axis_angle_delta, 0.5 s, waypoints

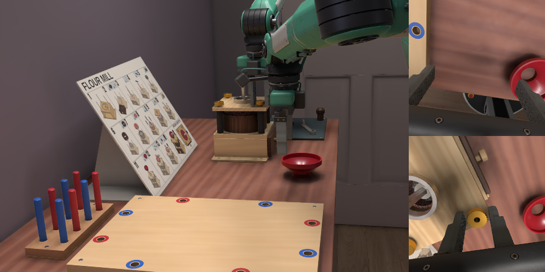R 517 -6 965, -1 0 -100, -96 28 1, 32. L 428 249 925, 0 0 -100, -1 -100 0, 110. Base. Camera 317 1379 1253, 24 -93 -26, -97 -24 -6

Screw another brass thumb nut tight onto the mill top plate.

right position: 0.0 0.0 0.0; rotation: 0.01 0.00 1.00 64.1
left position: 0.0 -0.1 0.1
base: 0.1 0.0 0.0
